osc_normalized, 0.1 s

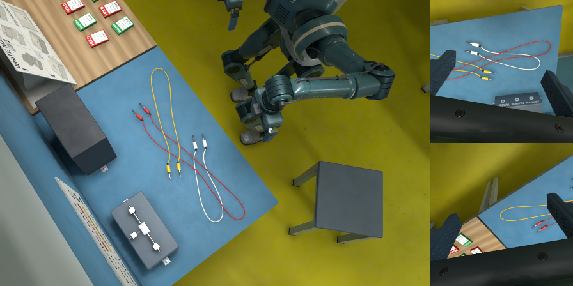R 345 63 1196, 0 0 -100, 0 100 0, 110. L 351 463 1199, 0 0 -100, 0 100 0, 110. Base. Camera 693 802 2227, -17 -28 -94, -96 26 10

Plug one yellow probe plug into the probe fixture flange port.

[0.000, 0.000, 0.000, 0.000, 0.000, 0.000, -1.00, 0.000, 0.000, 0.000, 0.000, 0.000, 0.000, -1.00, 0.050, 0.048, 0.010]
